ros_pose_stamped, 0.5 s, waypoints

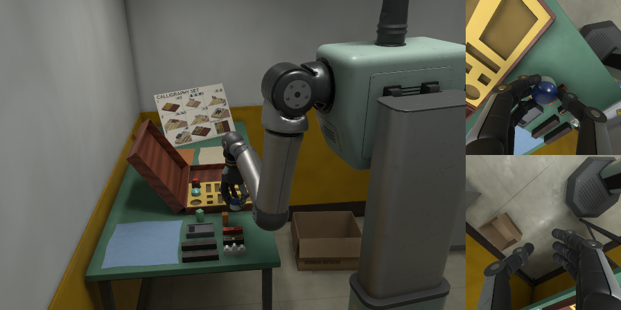R 470 -247 157, 0 0 -100, -77 64 0, 30, tips 0 -25 145, 23 23 147, 0 23 146, -23 23 146. L 438 299 95, 0 0 -100, -86 -51 0, 39, tips 0 31 145, 23 -13 146, 0 -26 146, -23 -14 146. Base. Camera -769 545 858, 89 -18 -42, -22 -98 -4
right_pose: {position: {x: 0.4705, y: -0.2467, z: 0.1572}, orientation: {x: 0.422, y: -0.907, z: -0.002, w: 0.000}}
right_gripper: {position: 0.0303}
right_thumb: {thumb_x: 0.0000, thumb_y: -0.0249, thumb_z: 0.1450}
right_index: {index_x: 0.0230, index_y: 0.0227, index_z: 0.1467}
right_middle: {middle_x: 0.0000, middle_y: 0.0231, middle_z: 0.1465}
right_ring: {ring_x: -0.0230, ring_y: 0.0227, ring_z: 0.1465}
left_pose: {position: {x: 0.4385, y: 0.2994, z: 0.0955}, orientation: {x: 0.870, y: -0.493, z: -0.001, w: 0.002}}
left_gripper: {position: 0.0388}
left_thumb: {thumb_x: 0.0000, thumb_y: 0.0309, thumb_z: 0.1448}
left_index: {index_x: 0.0230, index_y: -0.0125, index_z: 0.1463}
left_middle: {middle_x: 0.0000, middle_y: -0.0257, middle_z: 0.1463}
left_ring: {ring_x: -0.0230, ring_y: -0.0143, ring_z: 0.1465}
base: {forward: 0.0000, left: 0.0000, turn_left: 0.000}

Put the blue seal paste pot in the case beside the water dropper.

right_pose: {position: {x: 0.4700, y: -0.2467, z: 0.1575}, orientation: {x: 0.422, y: -0.907, z: -0.002, w: 0.000}}
right_gripper: {position: 0.0301}
right_thumb: {thumb_x: 0.0000, thumb_y: -0.0247, thumb_z: 0.1450}
right_index: {index_x: 0.0230, index_y: 0.0232, index_z: 0.1462}
right_middle: {middle_x: 0.0000, middle_y: 0.0230, middle_z: 0.1465}
right_ring: {ring_x: -0.0230, ring_y: 0.0220, ring_z: 0.1457}
left_pose: {position: {x: 0.5391, y: 0.3797, z: 0.0951}, orientation: {x: 0.973, y: -0.229, z: -0.002, w: -0.003}}
left_gripper: {position: 0.0244}
left_thumb: {thumb_x: 0.0000, thumb_y: 0.0183, thumb_z: 0.1417}
left_index: {index_x: 0.0230, index_y: -0.0069, index_z: 0.1442}
left_middle: {middle_x: 0.0000, middle_y: -0.0188, middle_z: 0.1444}
left_ring: {ring_x: -0.0230, ring_y: -0.0067, ring_z: 0.1436}
